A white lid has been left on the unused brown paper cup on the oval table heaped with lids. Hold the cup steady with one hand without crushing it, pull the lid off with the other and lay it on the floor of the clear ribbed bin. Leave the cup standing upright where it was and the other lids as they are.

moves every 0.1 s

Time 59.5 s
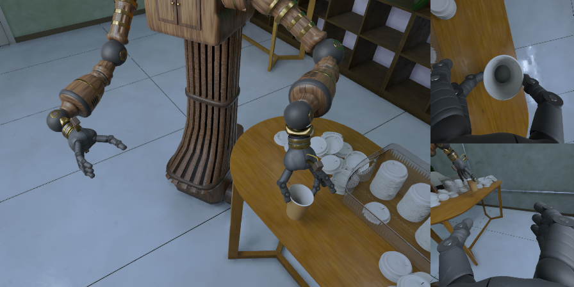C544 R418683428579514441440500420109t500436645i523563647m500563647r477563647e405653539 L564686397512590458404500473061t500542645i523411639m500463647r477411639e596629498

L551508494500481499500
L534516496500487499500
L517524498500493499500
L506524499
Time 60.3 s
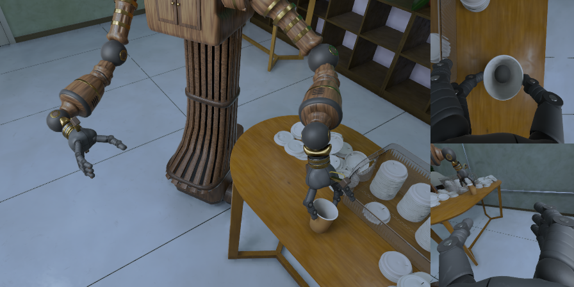C544 R418683428579514441440500420109t500436645i523563647m500563647r477563647e405653539 L584700394523590463414501449061t500542645i523411639m500463647r477411639e592635498

hold
hold
Lt500498500m500503500
Lt500499500m500501500
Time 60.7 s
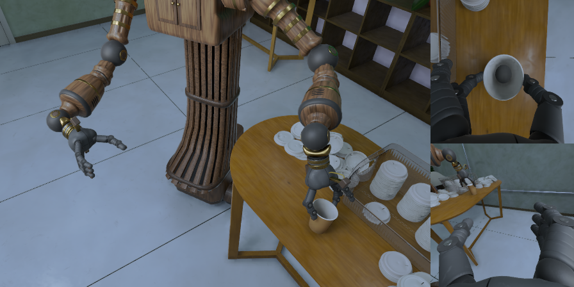C544 R418683428579514441440500420109t500436645i523563647m500563647r477563647e405653539 L584700394523590463414501449061t500542645i523411639m500464647r477411639e592635498

Lt500502500m500498500
Lt500503500m500497500
Lt500505500m500496500
Lt500508500i500496498m500490500r500496498
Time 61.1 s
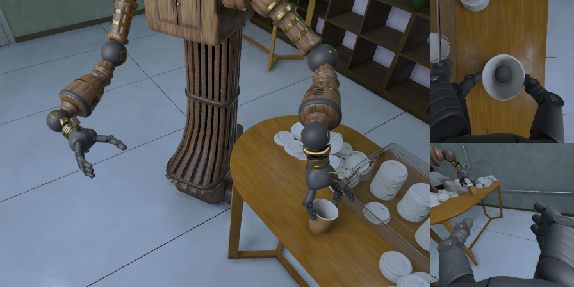C544 R418683428579514441440500420109t500436645i523563647m500563647r477563647e405653539 L584700394523590463414501449068t500545645i523411639m500460647r477411639e592635498

Lt500509500i500492495m500488500r500492494
Li500490493r500490493
Lt500504500i500491493r500492493
Lr500494495
